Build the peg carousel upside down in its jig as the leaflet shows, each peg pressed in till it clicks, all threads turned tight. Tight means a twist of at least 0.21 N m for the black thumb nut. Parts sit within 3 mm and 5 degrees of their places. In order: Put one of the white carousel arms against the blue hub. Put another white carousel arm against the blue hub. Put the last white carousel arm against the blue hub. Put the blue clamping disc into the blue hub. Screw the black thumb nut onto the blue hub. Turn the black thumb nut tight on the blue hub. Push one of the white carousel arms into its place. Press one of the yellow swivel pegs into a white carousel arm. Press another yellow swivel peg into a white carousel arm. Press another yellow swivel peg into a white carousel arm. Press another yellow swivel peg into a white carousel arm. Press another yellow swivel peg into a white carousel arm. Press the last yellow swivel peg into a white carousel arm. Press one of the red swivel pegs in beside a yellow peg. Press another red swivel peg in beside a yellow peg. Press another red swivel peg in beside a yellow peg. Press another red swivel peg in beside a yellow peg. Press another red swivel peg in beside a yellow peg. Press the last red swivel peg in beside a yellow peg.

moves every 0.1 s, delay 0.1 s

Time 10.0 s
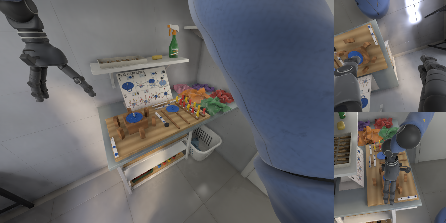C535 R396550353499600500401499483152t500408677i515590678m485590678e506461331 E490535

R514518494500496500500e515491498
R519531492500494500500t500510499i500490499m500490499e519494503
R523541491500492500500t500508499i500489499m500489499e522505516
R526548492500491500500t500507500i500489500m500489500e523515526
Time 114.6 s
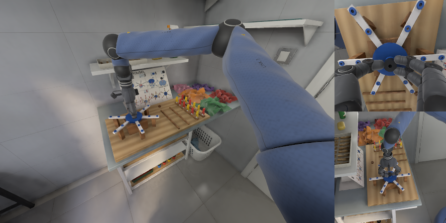C535 R448599384500600499461501592021t500475659i515518660m485519660e554504371 E490535

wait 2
Rt500503499i500498499
Rt500501500i500499500m500499500
Rt500499500i500501500m500501500
Rt500498500i500502500m500502500
Rt500496500i500504500m500504500
Rt500495500i500505500m500505500
Rt500494500i500510500m500508500
Rt500498500i500507500
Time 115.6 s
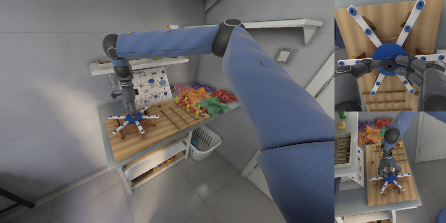C535 R448599384500600499461501592030t500470659i515522660m485523660e554504371 E490535

hold
Rt500502500
hold
hold
R500499499500497500500
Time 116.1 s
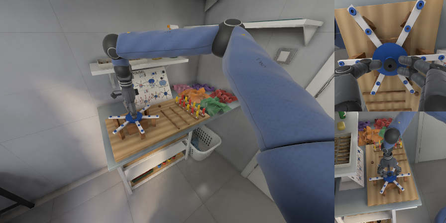C535 R448599384500600499461501592036t500470659i515528660m485528660e554504371 E490535

R500500499500481500500e499485494
R499500499500464500500
R499499498500454500500e497484493
R500500499500452500500
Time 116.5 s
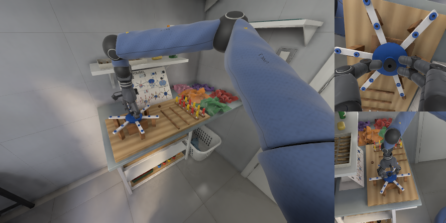C535 R448599384501600500432501573036t500470659i515528660m485529660e553500369 E490535

R500499500500450500500e499488494
R500498500499450500500
R499498499499450500500
R499499499499451500500e498489494
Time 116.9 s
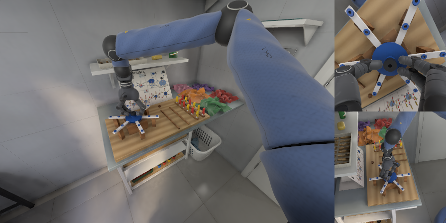C535 R448599384501600499400501509036t500470659i515528660m485529660e552494366 E490535

R500499499500451500500
R500498499500450500500e498486493
R499498499499449500500
R498498500499448500500e496486492
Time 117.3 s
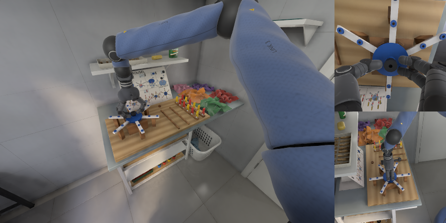C535 R448599384501600500420500441036t500470659i515528660m485529660e552489363 E490535

R499499500500449501500
R499498499500449501500e496486491
R499498499500449500500
R499498499500450500500
